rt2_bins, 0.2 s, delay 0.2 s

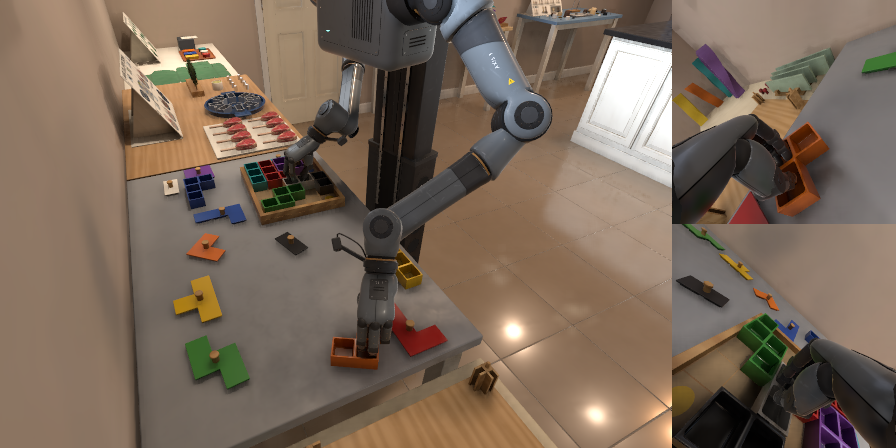R 226 -114 49, 8 -6 -100, 97 -23 9, 0, tips 16 39 123, 24 55 125, 6 54 125, -14 43 56. L 455 445 31, 6 5 -100, -70 -71 -8, 16, tips 17 -30 123, 25 -63 125, 6 -63 125, -13 -40 67. Base. Camera 801 772 674, -50 -62 -61, -77 63 0

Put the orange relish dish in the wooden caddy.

0 128 128 128 128 128 128 247 128 123 129 128 132 129 128 130 129 128 128 128 128 128 128 128 128 128 253 128 126 128 128 131 128 128 131 128 128 128 128 128 128 128
